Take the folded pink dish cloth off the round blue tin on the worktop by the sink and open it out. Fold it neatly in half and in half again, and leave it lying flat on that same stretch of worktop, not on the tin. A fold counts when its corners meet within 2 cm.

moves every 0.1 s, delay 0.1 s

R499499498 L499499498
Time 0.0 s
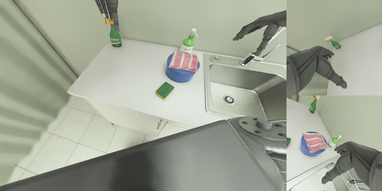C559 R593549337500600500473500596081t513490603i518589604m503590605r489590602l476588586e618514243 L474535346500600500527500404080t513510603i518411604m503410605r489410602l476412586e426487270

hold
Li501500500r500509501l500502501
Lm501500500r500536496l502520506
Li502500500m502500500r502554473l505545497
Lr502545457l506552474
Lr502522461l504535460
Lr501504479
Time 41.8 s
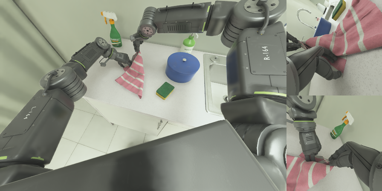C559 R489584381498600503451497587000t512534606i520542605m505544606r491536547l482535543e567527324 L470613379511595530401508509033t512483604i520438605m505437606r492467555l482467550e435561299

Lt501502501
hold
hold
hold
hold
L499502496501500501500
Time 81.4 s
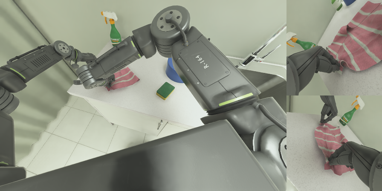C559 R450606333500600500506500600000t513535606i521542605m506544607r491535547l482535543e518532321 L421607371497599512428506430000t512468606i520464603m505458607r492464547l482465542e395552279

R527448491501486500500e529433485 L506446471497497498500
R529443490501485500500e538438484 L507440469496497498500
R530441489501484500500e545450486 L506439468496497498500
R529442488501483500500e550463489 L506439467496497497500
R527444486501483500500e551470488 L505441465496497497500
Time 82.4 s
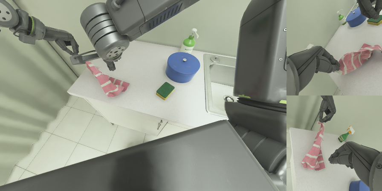C559 R469563321498600504461496592000t513540605i521541605m506542606r491536547l482535543e550495310 L423563343502600504435504424000t512468606i520464603m505458607r492464547l482465542e379529256

R500467454500485500500t500498500i499500500m499500499r500499502l500500502 L491466441e486496454
R500476453499483500500t500497500r500499505l501499504 L492475440
R500489455499483500500r500498506l501498505 L493488442
R500515465499488500500t500501499i499499500m500498499r500499505l501499504e493499500 L495515455
R500540478t501503499i500498500m500497499l500499503e482504506 L497540471
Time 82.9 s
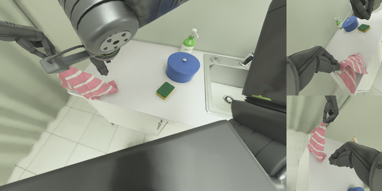C559 R469550303497600503441496581000t512537605i520542606m505543606r492535551l482534546e555490305 L420551318502600504435504424000t512468606i520464603m505458607r492464547l482465542e373529236

R501559492e475512513 L499559488
R503565502t501502499m500498499r500500501e474520519 L502565501
R506562512500502500500 L506561512499499500500
R510556519500504500500t500502499 L510555520
R513547528500507500500t500503499 L514547528500497500500
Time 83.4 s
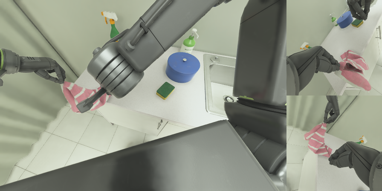C559 R469572299498600503437496578000t513536605i521542605m505542606r492534554l482533549e546495310 L419573313502600503435504424000t513468606i520464603m505458607r492464547l482465542e371537229

R516541534500508500500t500504499m500498499 L515541534501497500500
R517536540500510500500r500500499l500500499e512532521 L517535540501496500500e509499544
R518533542500510500500t501503499 L517532542501496501500
R518530544501510500500t501502499m499499499 L518529545501496501500
R518527545501510500500 L518526545501496501500
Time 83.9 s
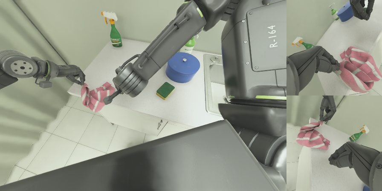C559 R475591314498600502447497585000t512537605i521542605m506542606r492534554l482533548e548509320 L425591327503600502439503421000t513468606i520464603m505458607r492464547l482465542e374538244

R518523544501508500500 L518523545502496500500
R517520543501506500500t501504498i499498499m500498499e517515505 L518519544
R517516542501505500500r500500499l501501499e519515504 L518515543503497501500
R517513542501504500500e523522505 L518512543503497501500
R517511543500504500500r500501498l500501499 L517510544504497501500
